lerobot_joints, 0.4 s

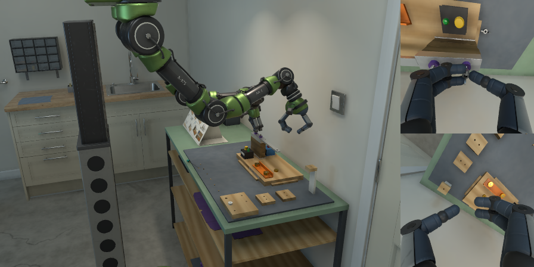R joints -11 34 77 -30 -88 -129, 693 -154 278, -3 4 -100, -70 71 5, 24, tips 0 -21 129, 12 20 130, -12 20 131. L joints -8 31 60 -44 -87 -78, 695 229 164, 20 6 -98, 0 100 6, 4, tips 0 11 130, 12 -10 130, -12 -11 130. Torso joints 806. Base. Camera -39 -1376 778, 24 91 -34, 96 -27 -3
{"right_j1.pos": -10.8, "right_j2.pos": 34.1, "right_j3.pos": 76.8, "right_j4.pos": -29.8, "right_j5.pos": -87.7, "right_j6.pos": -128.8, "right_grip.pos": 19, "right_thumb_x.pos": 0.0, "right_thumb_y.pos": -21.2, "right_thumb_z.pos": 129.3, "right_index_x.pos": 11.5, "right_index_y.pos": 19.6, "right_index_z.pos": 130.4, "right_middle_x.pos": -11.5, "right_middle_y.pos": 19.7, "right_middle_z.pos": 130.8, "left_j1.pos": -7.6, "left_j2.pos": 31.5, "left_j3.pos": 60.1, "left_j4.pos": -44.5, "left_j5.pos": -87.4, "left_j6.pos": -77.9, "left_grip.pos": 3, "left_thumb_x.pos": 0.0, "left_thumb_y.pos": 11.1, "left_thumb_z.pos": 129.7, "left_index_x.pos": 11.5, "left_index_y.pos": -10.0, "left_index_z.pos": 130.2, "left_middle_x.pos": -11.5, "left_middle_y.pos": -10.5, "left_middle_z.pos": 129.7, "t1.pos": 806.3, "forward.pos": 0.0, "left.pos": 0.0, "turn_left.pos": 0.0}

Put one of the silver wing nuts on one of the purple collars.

{"right_j1.pos": -10.8, "right_j2.pos": 34.2, "right_j3.pos": 76.6, "right_j4.pos": -29.8, "right_j5.pos": -87.6, "right_j6.pos": -128.8, "right_grip.pos": 19, "right_thumb_x.pos": 0.0, "right_thumb_y.pos": -21.2, "right_thumb_z.pos": 129.1, "right_index_x.pos": 11.5, "right_index_y.pos": 19.5, "right_index_z.pos": 130.5, "right_middle_x.pos": -11.5, "right_middle_y.pos": 20.5, "right_middle_z.pos": 130.7, "left_j1.pos": -7.5, "left_j2.pos": 31.7, "left_j3.pos": 58.7, "left_j4.pos": -44.5, "left_j5.pos": -86.5, "left_j6.pos": -77.0, "left_grip.pos": 0, "left_thumb_x.pos": 0.0, "left_thumb_y.pos": 5.2, "left_thumb_z.pos": 125.9, "left_index_x.pos": 11.5, "left_index_y.pos": -7.2, "left_index_z.pos": 129.0, "left_middle_x.pos": -11.5, "left_middle_y.pos": -7.4, "left_middle_z.pos": 127.9, "t1.pos": 806.2, "forward.pos": 0.0, "left.pos": 0.2, "turn_left.pos": 0.0}
